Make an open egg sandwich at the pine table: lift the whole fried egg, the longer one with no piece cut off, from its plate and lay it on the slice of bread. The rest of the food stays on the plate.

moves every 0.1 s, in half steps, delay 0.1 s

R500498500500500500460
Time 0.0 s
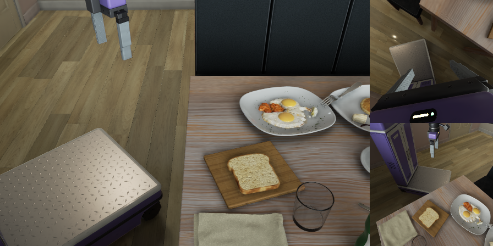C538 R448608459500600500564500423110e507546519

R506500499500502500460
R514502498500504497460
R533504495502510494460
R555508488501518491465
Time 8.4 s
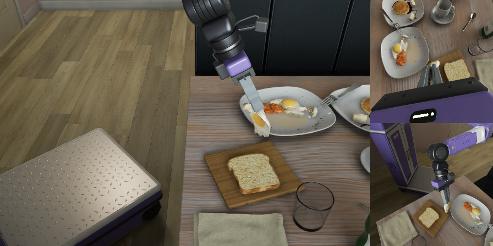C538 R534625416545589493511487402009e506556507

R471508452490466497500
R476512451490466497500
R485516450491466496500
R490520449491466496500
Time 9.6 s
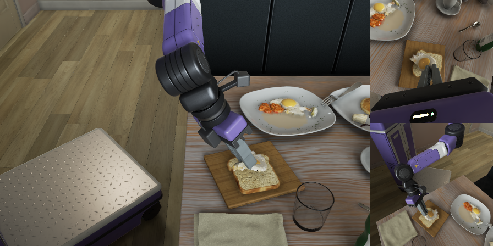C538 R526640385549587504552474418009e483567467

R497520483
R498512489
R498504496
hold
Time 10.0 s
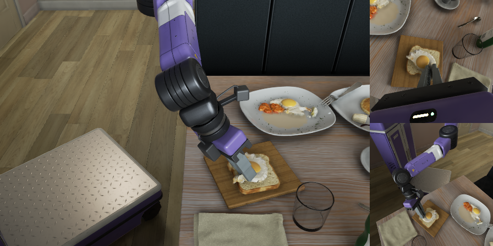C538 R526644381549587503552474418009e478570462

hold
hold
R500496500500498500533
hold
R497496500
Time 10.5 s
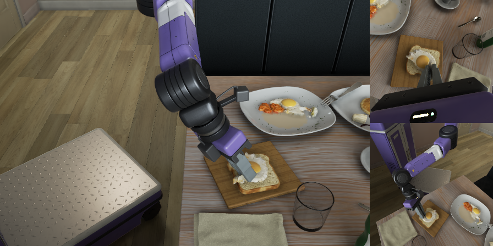C538 R526644381549587504552474419009e477570461

hold
hold
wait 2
R497494500
R497486500
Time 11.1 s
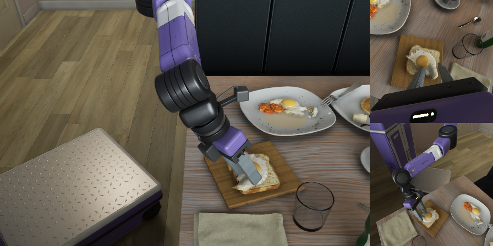C538 R526644381549587504552474419042e477570461

R499478502
R499466504
R494448508
R487434518500500500540
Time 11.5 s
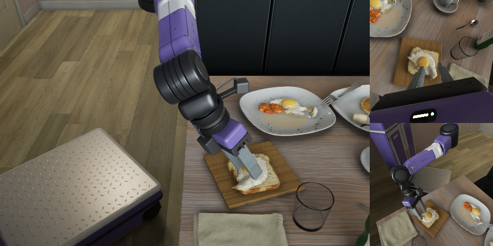C538 R525638381549587504552474419042e478568462

R478428531500500500540
R472432539500500500540
R471438541500500500524
R475450534
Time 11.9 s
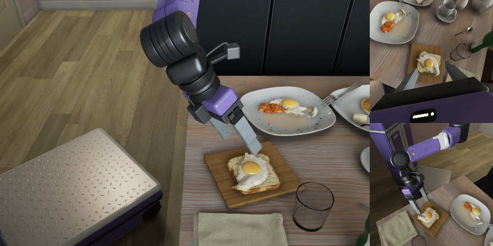C538 R521624388549587503552473419089e487559470

R484466523
R489482512e506498509
hold
hold
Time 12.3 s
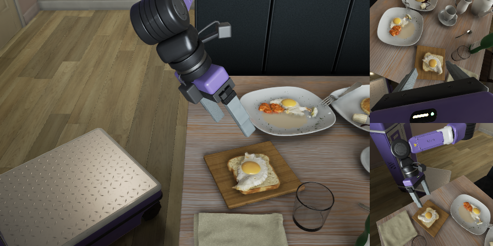C538 R518618392549587503552473419088e491555475

R499498502
hold
hold
hold
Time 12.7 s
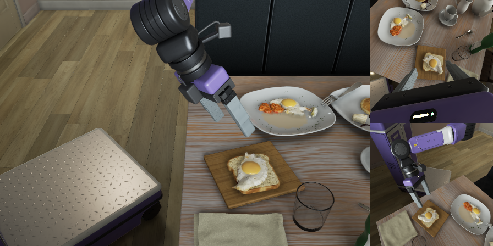C538 R518618392549587503552474419088e490556475

hold
hold
hold
hold
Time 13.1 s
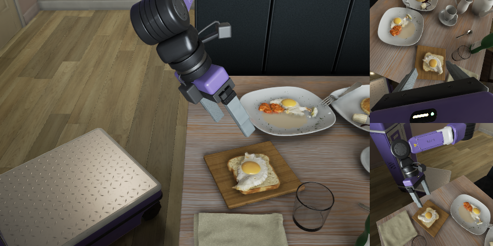C538 R518618392549587503552474419088e490556475

done
